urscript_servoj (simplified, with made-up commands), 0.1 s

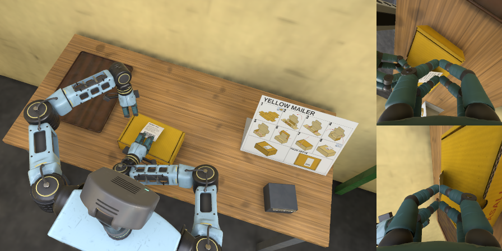R joints 69 -7 -106 97 2 -104 -73, 454 111 938, 93 -2 -37, -37 1 -93, 0, tips 19 -5 131, 19 6 130, -19 5 130, -19 -6 130. L joints 84 46 -82 82 99 -92 -113, 520 213 970, -12 -21 -97, 84 49 -21, 0, tips 19 6 130, 19 -7 131, -19 -6 130, -19 7 130. Torso joints 700. Base. Camera -40 -135 2085, 47 8 -88, 36 -93 10
right: servoj([1.1980, -0.1196, -1.8533, 1.6914, 0.0377, -1.8228, -1.2725])
right: rq_move(255)
right: set_thumb([0.019, -0.005, 0.131])
right: set_index([0.019, 0.006, 0.130])
right: set_middle([-0.019, 0.005, 0.130])
right: set_ring([-0.019, -0.006, 0.130])
left: servoj([1.4700, 0.7965, -1.4314, 1.4297, 1.7323, -1.5992, -1.9643])
left: rq_move(255)
left: set_thumb([0.019, 0.006, 0.130])
left: set_index([0.019, -0.007, 0.131])
left: set_middle([-0.019, -0.006, 0.130])
left: set_ring([-0.019, 0.007, 0.130])
set_torso([0.700])
set_base([0.000, 0.000, 0.0000])

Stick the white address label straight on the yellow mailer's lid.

right: servoj([1.1744, -0.1065, -1.8197, 1.7011, 0.0927, -1.8028, -1.2891])
right: set_thumb([0.019, 0.005, 0.126])
right: set_index([0.018, -0.008, 0.123])
right: set_middle([-0.020, -0.008, 0.123])
right: set_ring([-0.020, 0.009, 0.122])
left: servoj([1.4194, 0.7988, -1.4060, 1.3911, 1.8232, -1.5235, -1.7084])
left: set_thumb([0.019, 0.005, 0.130])
left: set_index([0.019, -0.003, 0.129])
left: set_middle([-0.019, -0.003, 0.129])
left: set_ring([-0.019, 0.004, 0.129])
set_base([0.000, 0.000, 0.0002])
